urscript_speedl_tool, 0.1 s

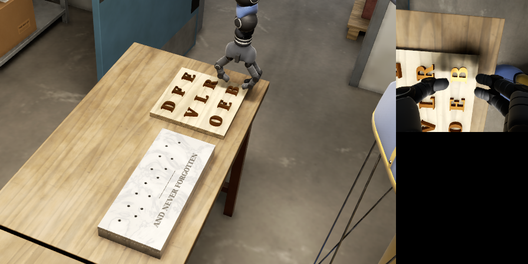R 231 1135 1480, 0 100 0, 94 0 -35, 51, tips 0 -38 161, 15 36 162, -15 36 162. Base. Camera 1182, 5 69 73, 100 -8 0

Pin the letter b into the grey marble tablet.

speedl(in_tool([-0.002, -0.010, 0.020, 0.00, 0.00, 0.00]), a=5)
rq_move(169)
set_thumb([0.000, 0.000, 0.000])
set_index([0.000, 0.000, 0.000])
set_middle([0.000, 0.000, 0.000])
set_base([0.000, 0.000, 0.00])
